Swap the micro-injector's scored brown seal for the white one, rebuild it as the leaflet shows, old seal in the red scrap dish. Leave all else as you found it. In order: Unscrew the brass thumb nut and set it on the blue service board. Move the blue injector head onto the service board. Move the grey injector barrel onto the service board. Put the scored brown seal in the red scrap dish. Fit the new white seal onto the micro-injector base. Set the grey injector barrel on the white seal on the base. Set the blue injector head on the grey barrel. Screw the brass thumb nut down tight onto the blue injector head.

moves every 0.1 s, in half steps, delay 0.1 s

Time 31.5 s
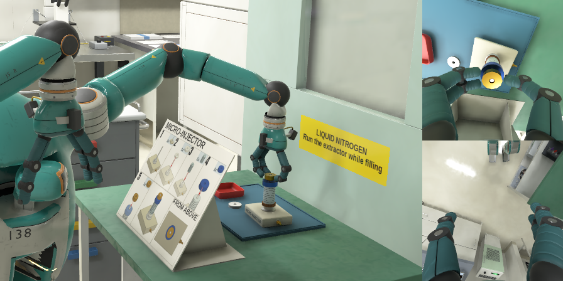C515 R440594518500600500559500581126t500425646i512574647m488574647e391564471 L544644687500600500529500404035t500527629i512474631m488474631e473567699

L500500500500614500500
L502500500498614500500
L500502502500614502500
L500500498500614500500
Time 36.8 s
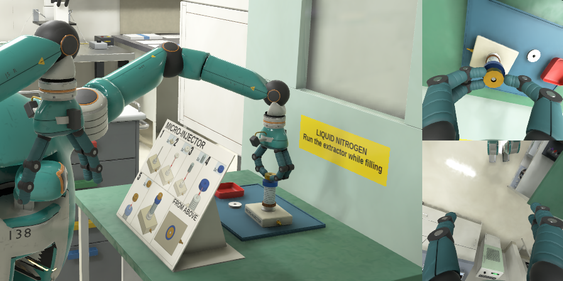C515 R440594518500600500559501581126t500425646i512574647m488574647e391564471 L545644687500600500452500588030t500527630i512481631m488479632e473566699

L500500500500614500500t500499499i500491499e497506504
L500500500500614500500t500497500i500498500
L500500498500616500500
L498502502500614500500i500502500
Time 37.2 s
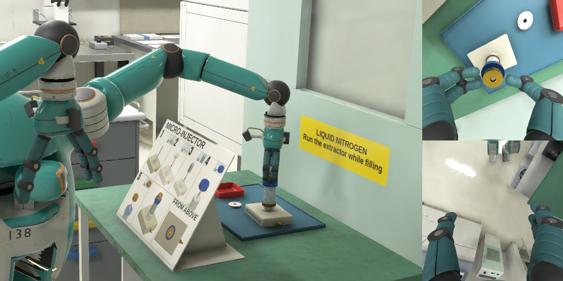C515 R440594518500600500559500581126t500425646i512574647m488574647e391564471 L545644687500600500534500594037t500528629i512472630m488474631e473567700

L500498500500614500500
L500500500500614500500i500501500
L500500500500614502500
L500500500500614502500
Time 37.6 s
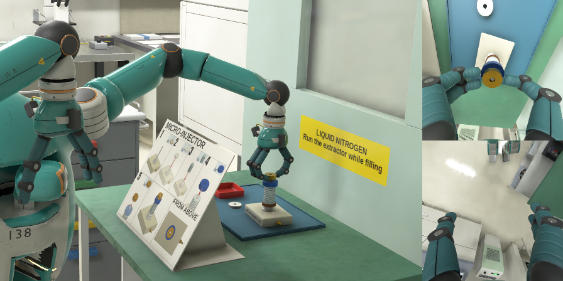C515 R440594518500600500559500581126t500425646i512574647m488574647e391564471 L544644687500600500596500527036t500527629i512474630m488474631e473567699

L500500500500614500500
L500500500498614500500
L500500500498614500500e499506504
L500500500500616500500
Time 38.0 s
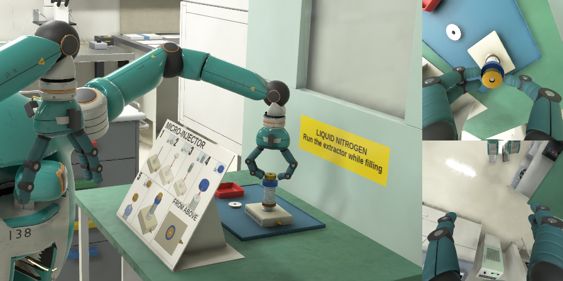C515 R440594518500600500559501581126t500425646i512574647m488574647e391564471 L544644687500600500584500446036t500527629i512474630m488474631e473567700

L502500500500616500500
L500502502500616500500
L502500500500614500500
L500500500500614500500
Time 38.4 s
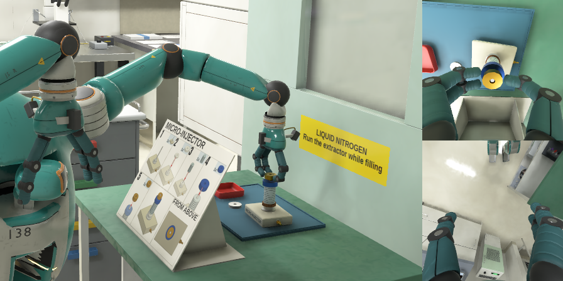C515 R440594518500600500559501581126t500425646i512574647m488574647e390564471 L545644687500600500525500403036t500527629i512474630m488474631e473567700

L500500500500614502500
L500498500500614502500
L500500500500614500500
L500500500498614500500e497506504
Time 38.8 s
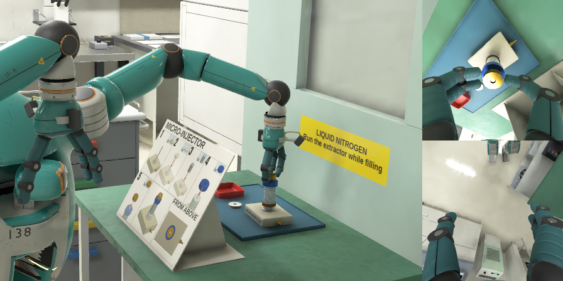C515 R440594518500600500559501581126t500425646i512574647m488574647e390564471 L545644687500600500444500417036t500527629i512474630m488474631e473567700

L500500500498614500500
L500500500500612500500t500496500i500504500m500504500
L500500500500590500500t500495500i500505500m500505500
L500500498500566500500m500505500
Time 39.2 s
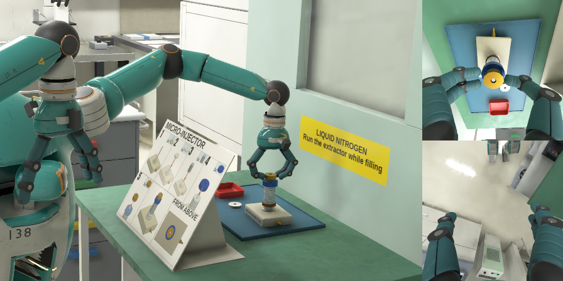C515 R440594518500600500559500581126t500425646i512574647m488574647e390564471 L545644687500600500400500491031t500525630i512477630m488477631e473568700

L500500500500536500500t500499500i500505500m500505500
Lt500502500i500505500m500505500
Li500505500m500505500
Li500505500m500505500
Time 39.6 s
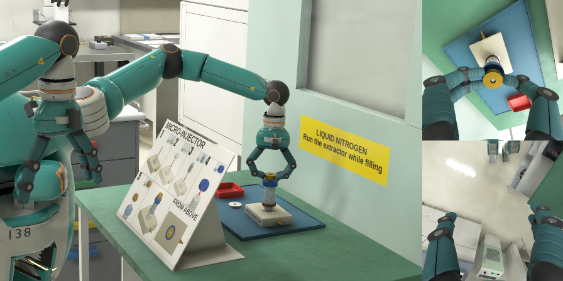C515 R440594518500600500559500581126t500425646i512574647m488574647e390564471 L545644687501600500400501507026t500525630i512482630m488482631e473568700

L500500500500496500500i500505500m500499500
L500500500500476500500t500496499i500501500m500501499
L500502500500452500500t500493497i500502498m500503498
L500502502500424500500t500491496i500503497m500506497
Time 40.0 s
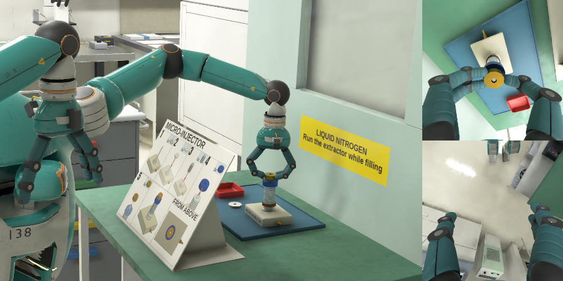C515 R440594518500600500559500581126t500425646i512574647m488574647e390564471 L545644687500600500401500489024t500524629i512484630m488482631e473567700

L500500502500400500500t500494498i500502498m500505498
L500498500500388500500t500493498i500504498m500507498
L500498500500388500500i500505498
L500498500500388500500t500492497m500508497
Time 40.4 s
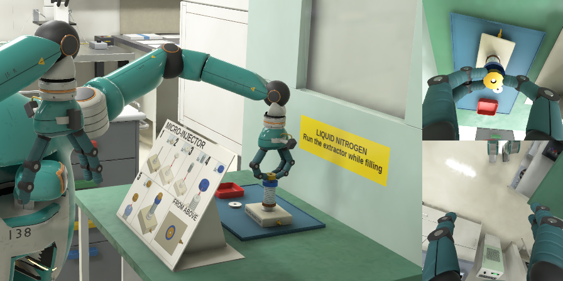C515 R440594518500600500559501581126t500425646i512574647m488574647e390564471 L545644687500600500430500429022t500523629i512484630m488482630e473567700

L500498500500388500500i500506498e500506502
L500500500500388500500
L500500500500388498500i500506497
L500500498502388500500
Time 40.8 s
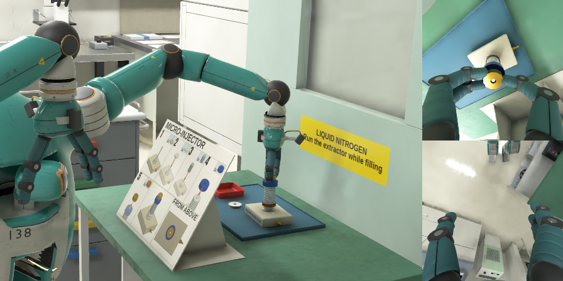C515 R440594518500600500559501581126t500425646i512574647m488574647e391564471 L544644688500600500515500401022t500523629i512485630m488482631e473567700

L500500498500388500500
L500498498500386500500
L500500498500386500500
L500500498502388500500
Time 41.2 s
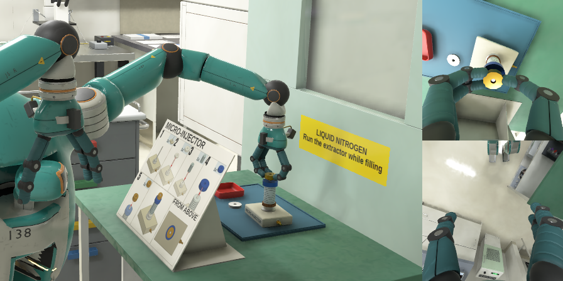C515 R440594518500600500559501581126t500425646i512574647m488574647e391564471 L544644688500600500578500437022t500522629i512485630m488482631e473567700

L502498498502388498500
L503498496500388498500
L502500498500388498500e502506502
L502500498500388500500
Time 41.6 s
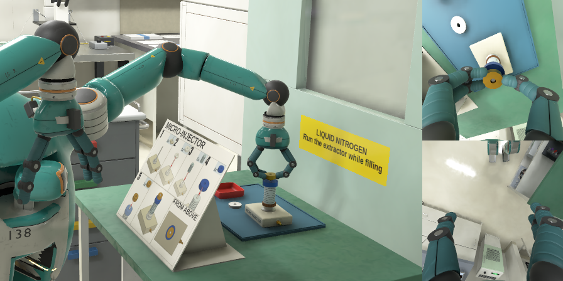C515 R440594518500600500559500581126t500425646i512574647m488574647e391564471 L544644688500600500597500525022t500522629i512485630m488482631e473567700

L504498499500388500500
L504500499500388500500
L504500499500386500500
L504498499500386500500
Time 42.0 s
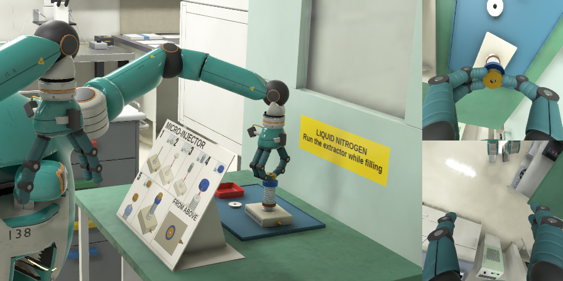C515 R440594518500600500559500581126t500425646i512574647m488574647e391564471 L544644687500600500547500588022t500522629i512484630m488482631e473567700

L504498499502386500500
L504500501502388500500
L504500501500388498500
L504498501500388498500
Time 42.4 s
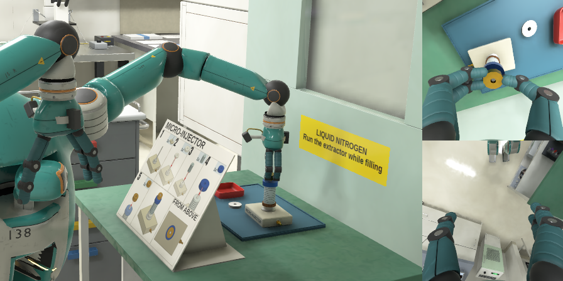C515 R440594518500600500559500581126t500425646i512574647m488574647e391564471 L544644687500600500477500597022t500522629i512485630m488482631e473566699

L504498501500390500500
L502500500500410500500e502506502
L502500502500434500500
L502498502500464500500
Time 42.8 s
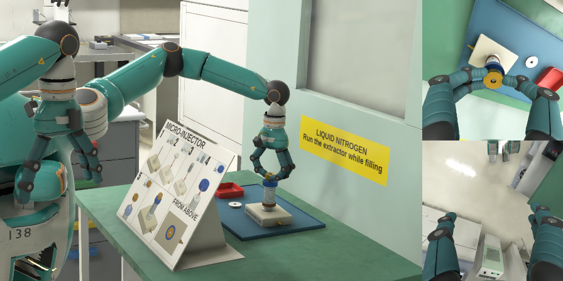C515 R440593518500600500559500581126t500425646i512574647m488574647e390564471 L544644687500600500415500553022t500523629i512485630m488483631e473567700

hold
hold
hold
L502500502500502500500t500496498i500503498m500504498
L502500502500506500500t500501500i500501500m500501500
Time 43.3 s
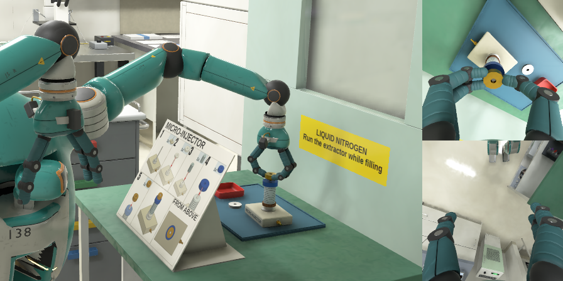C515 R440594518500600500559500581126t500425646i512574647m488574647e390564471 L544644687500600500413500549022t500523629i512485630m488483631e473567700

L502500502500516500500t500501500i500498500m500499500
L500500502500532500500t500502500i500497500m500497500
L500500502500560500500t500503500i500496500m500495500
L500500502500586500500t500505500i500491500m500493500
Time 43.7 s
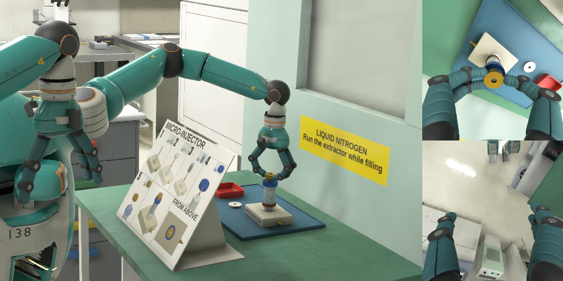C515 R440594518500600500559500581126t500425646i512574647m488574647e390564471 L545644687500600500428500569027t500526630i512482631m488480631e473567700

L500500500500604502500i500490500
L500500500500612502500t500501500i500493500
L500500500500616500500t500498500i500498500
L498500500500614500500
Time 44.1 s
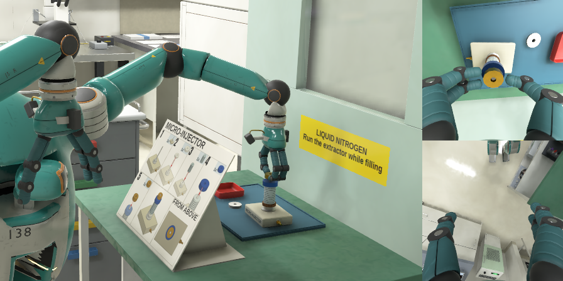C515 R440594518500600500559501581126t500425646i512574647m488574647e390564471 L545644687500600500500500600037t500528630i512474631m488475631e473566699

L498500500500614500500
L500500500500616502500
L500500500500616502500e500508502
L500500500500616500500
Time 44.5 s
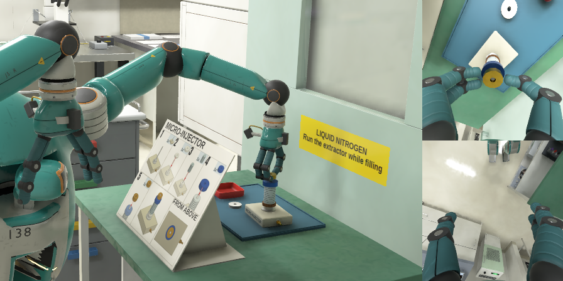C515 R440594518500600500559500581126t500425646i512574647m488574647e390564471 L544644687500600500567500574035t500527630i512474631m488475631e473567700

L500500500498614500500
L500500502500614500500
L500500500500614500500
L500500500500616500500
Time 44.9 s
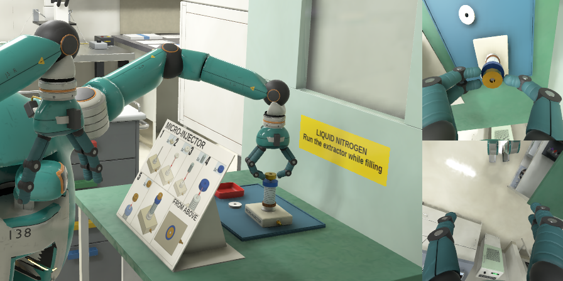C515 R440594518500600500559500581126t500425646i512574647m488574647e391564471 L544644687500600500599500487035t500527630i512474631m488475631e473567700

L500500500500616502500
L500500500500616502500
L500500500500614500500
L500500500498614500500
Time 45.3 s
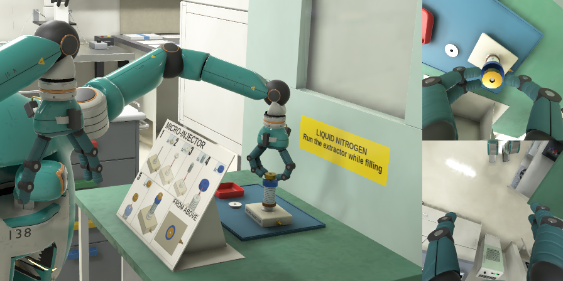C515 R440594518500600500559501581126t500425646i512574647m488574647e391564471 L544644687500600500564500423035t500527630i512474631m488475631e473567700

L500500500498616500500
L502500500500616500500e500506502
L500500500500614500500
L500500498500616500500
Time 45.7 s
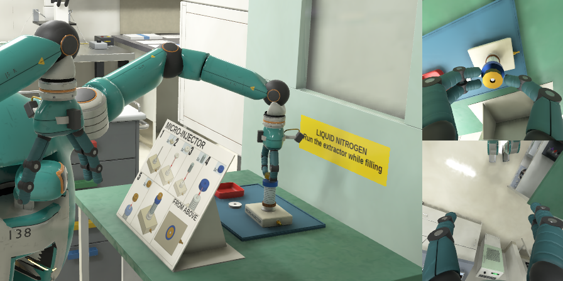C515 R440594518500600500559501581126t500425646i512574647m488574647e391564471 L545644687500600500474500403035t500527630i512474631m488475631e473567700

L500500502500616500500
L500500500500616502500
L500500500500614502500
L502500498500610500500t500495500i500504500m500504500
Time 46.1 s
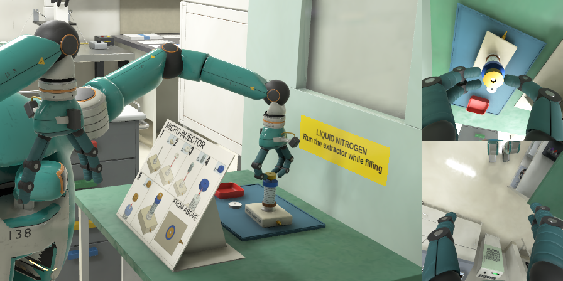C515 R440594518500600500559501581126t500425646i512574647m488574647e391564471 L544644687500600500410500457035t500527630i512474631m488475631e473567700

L500500500500590500500t500494500i500505500m500505500
L500500500500566500500i500505500m500505500
L500500502500536500500t500501500i500505500m500505500
L502500502i500505500m500505500
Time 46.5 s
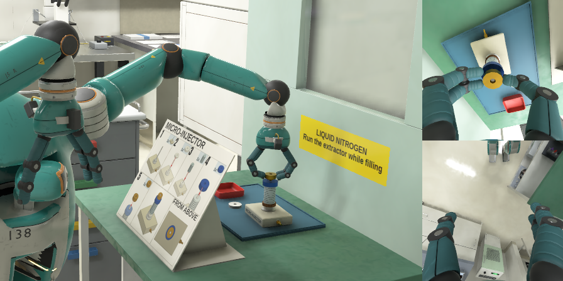C515 R440594518500600500559500581126t500425646i512574647m488574647e391564471 L544644687500600500400500504027t500523630i512479631m488479631e473567700

Li500505500m500505500
Li500505500m500505500
L500500500500496500500t500498499i500500499m500501499
L500500500500476500500t500495498i500502499m500502498
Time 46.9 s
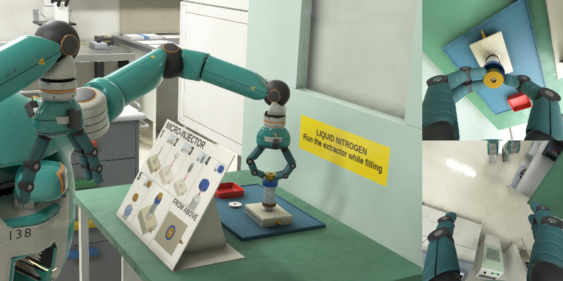C515 R440594518500600500559501581126t500425646i512574647m488574647e391564471 L545644687500600500400500506025t500526630i512483631m488483631e473567700

L500500500500452500500t500492496i500503497m500504497
L500500500500422500500t500491496i500506497m500507497
L500500500500398500500t500493497i500505498m500506497
L500498500500388500500t500493498m500506498
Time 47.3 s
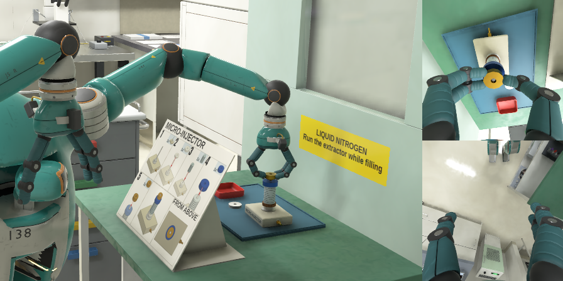C515 R440594518500600500559501581126t500425646i512574647m488574647e391564471 L545644687500600500407500463023t500523629i512484630m488483630e473567699

L500498500500386498500m500507498
L500498500500386498500t500492497i500506498m500507497
L500500500500384500500m500508497
L500500500500384500500i500506497
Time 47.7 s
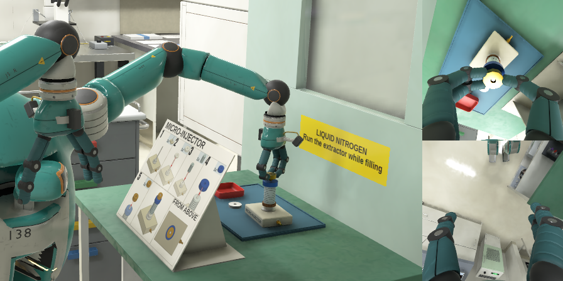C515 R440594518500600500559501581126t500425646i512574647m488574647e391564471 L544644688500600500476500403022t500523629i512484630m488483631e473566699

L500500500500386500500
L500500498500386500500
L500500498502386500500e500506502
L500500498502386500500
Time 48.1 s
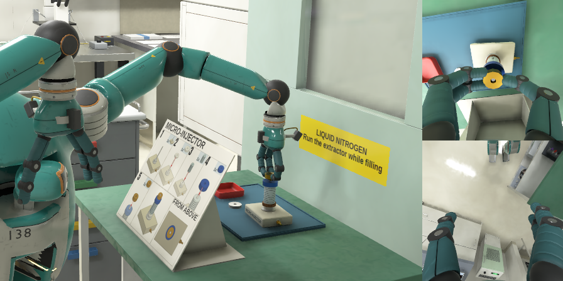C515 R440594518500600500559501581126t500425646i512574647m488574647e391564471 L544644688500600500557500418022t500523629i512484630m488483631e473566699

L500498498500386498500
L500498498500386498500
L502500498500384500500
L502500498500384500500
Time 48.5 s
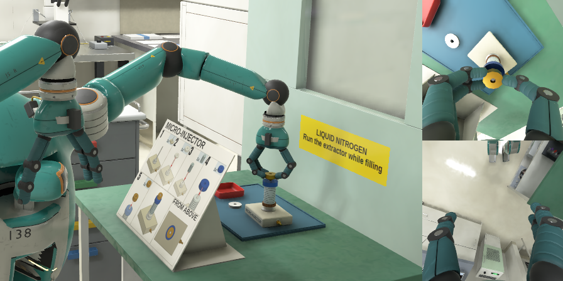C515 R440594518500600500559501581126t500425646i512574647m488574647e391564471 L544644688500600500597500477022t500522629i512484631m488482631e473566699

L502500498502386500500
L502500498500386500500
L502500498500390500500
L502500500500408500500
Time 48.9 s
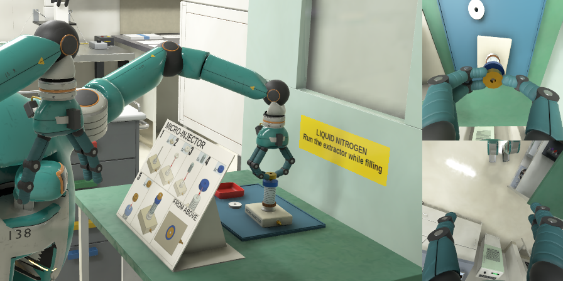C515 R440594518500600500559500581126t500425646i512574647m488574647e391564471 L544643687500600500575500566022t500522629i512484630m488483631e473566699

L502500500500434500500
L502500500500464500500
hold
hold
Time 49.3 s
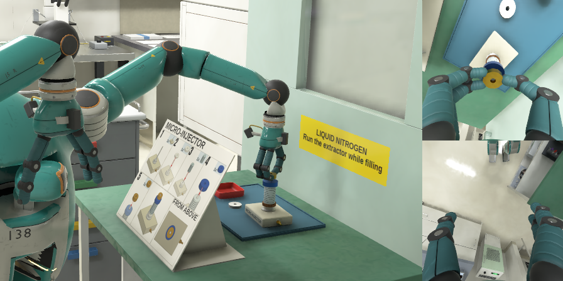C515 R440594518500600500559500581126t500425646i512574647m488574647e391564471 L544643687500600500551500586022t500522629i512484630m488483631e473565699

hold
L502492500
L502482500
L499470504
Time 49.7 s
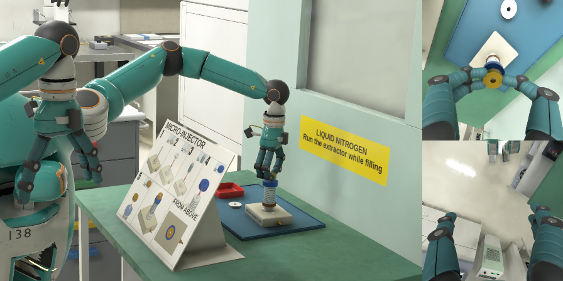C515 R440594518500600500559501581126t500425646i512574647m488574647e391564471 L544642687500600500551500586022t500522629i512484630m488483631e473565699

L498468512e491502507
L495480534t500494498i500504498m500508496e488504510
L493498556t500495499i500503499m500507497
L492518576t500494498i500504498m500507496
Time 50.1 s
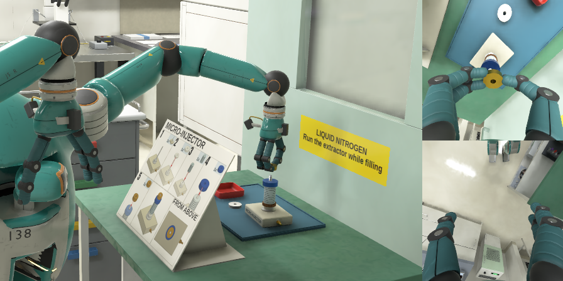C515 R440593518500600500559500581126t500425646i512574647m488574647e390564471 L544638694500600500552500586022t500523630i512485630m488483631e470565701

L488536585t500493497m500508496
L490544588t500492496i500505498
L490550586
L491558580
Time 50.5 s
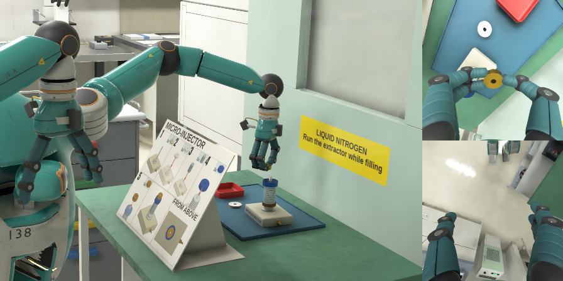C515 R440594518500600500559500581126t500425646i512574647m488574647e391564471 L541647712500600500552500586022t500523630i512485630m488483631e471566701

L492566574
L494574564500500500500
L495578554
L499570534
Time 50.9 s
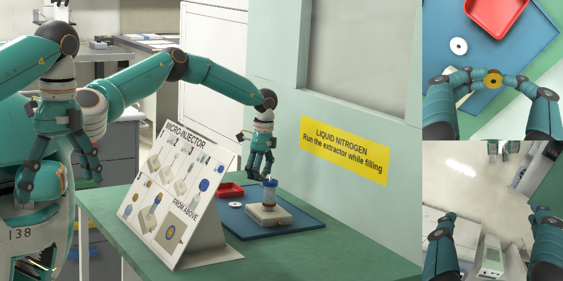C515 R440594518500600500559500581126t500425646i512574647m488574647e391564471 L540662727499600500551501586022t500523630i512485630m488483631e479572697

L499560518500500498500
L499544506
L498528502t500494498i500503499m500507497
L500514500t500498499i500501499m500502499
